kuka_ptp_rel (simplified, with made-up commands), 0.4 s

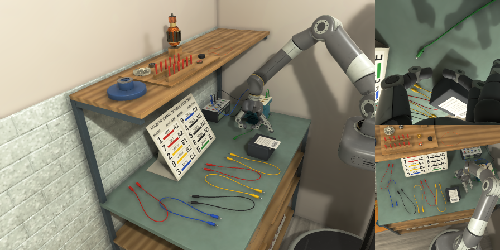R joints 39 49 27 97 -30 43 135, 626 -147 75, 8 13 -99, -87 -47 -14, 20, tips 0 -23 158, 30 125 157, 0 21 160, -30 124 158. Torso joints 848. Base. Camera 160 1200 910, 47 -73 -49, -86 -51 -6

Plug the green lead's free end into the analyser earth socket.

PTP_REL {A1 -10.70, A2 10.48, A3 -4.81, A4 -20.74, A5 -2.81, A6 20.48, A7 -1.65}
GRIP(20.8)
